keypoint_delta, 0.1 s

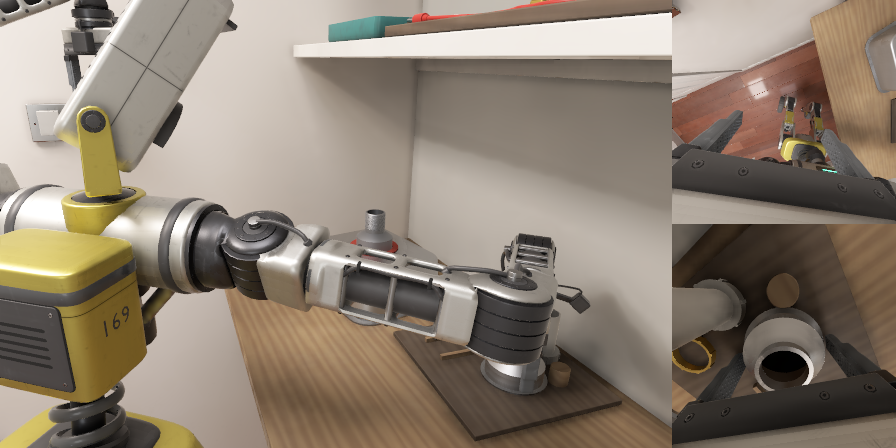R 319 503 707, 0 100 0, -3 0 -100, 110. L -450 71 955, 0 100 0, 96 0 -26, 110. Base. Camera 1388, 0 33 94, 100 -1 0

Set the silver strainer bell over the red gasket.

R501500499498499495499501509 L500500500 B500500500
